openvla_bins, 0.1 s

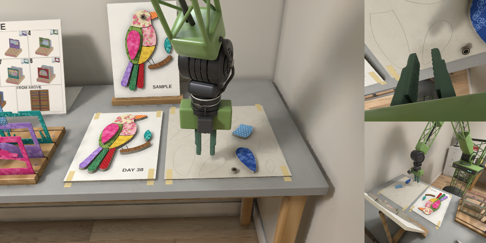R 57 77 720, 4 83 56, 99 2 -10, 21. Camera 503, -4 -83 -56

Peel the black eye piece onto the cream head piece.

141 133 125 128 128 128 51
